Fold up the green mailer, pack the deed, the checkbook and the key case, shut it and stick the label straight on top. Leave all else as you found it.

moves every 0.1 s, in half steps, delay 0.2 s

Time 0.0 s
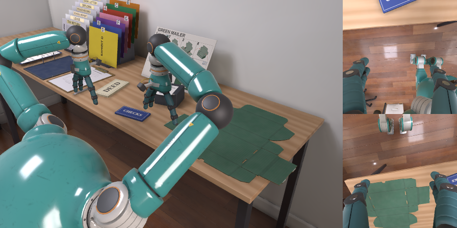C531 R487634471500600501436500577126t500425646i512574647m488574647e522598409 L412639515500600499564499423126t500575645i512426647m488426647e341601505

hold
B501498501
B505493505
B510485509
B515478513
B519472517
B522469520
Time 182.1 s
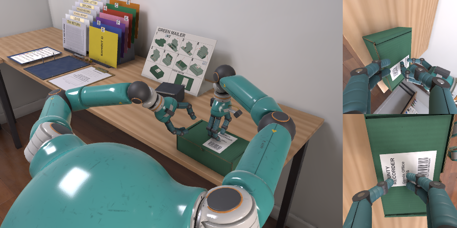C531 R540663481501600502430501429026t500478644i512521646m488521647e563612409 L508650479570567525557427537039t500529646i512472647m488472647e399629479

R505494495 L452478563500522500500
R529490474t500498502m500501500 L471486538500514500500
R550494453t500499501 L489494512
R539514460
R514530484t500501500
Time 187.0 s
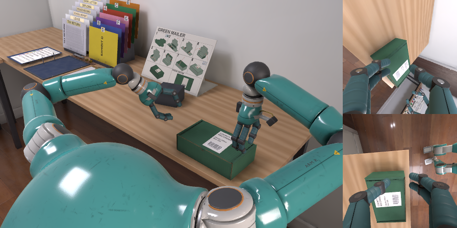C531 R554645439500600501430501429040t500471645i512527646m488528647e592605377 L497644493573567512563427527040t500529646i512472647m488472647e382620473

hold
hold
hold
R500500500
hold
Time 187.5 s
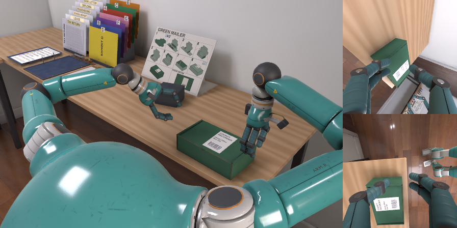C531 R558642431500600500430500429040t500471645i512527646m488528647e595603369 L497644493573567513563427527040t500529646i512472647m488472647e382620473

hold
hold
hold
hold
hold
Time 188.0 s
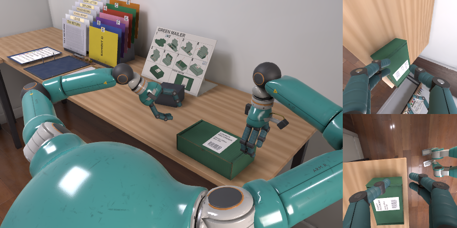C531 R558642431500600500430500429040t500471645i512527646m488528647e595603369 L497644493573567513563427527040t500529646i512472647m488472647e382620473

hold
hold
hold
hold
hold
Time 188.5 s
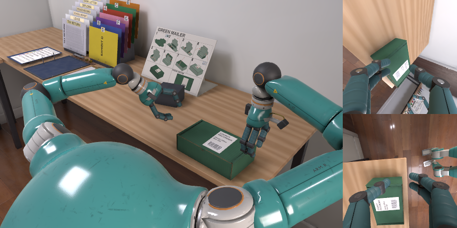C531 R558642431500600500430500429040t500471645i512527646m488528647e595603369 L497644493573567513563427527040t500529646i512472647m488472647e382620473

done
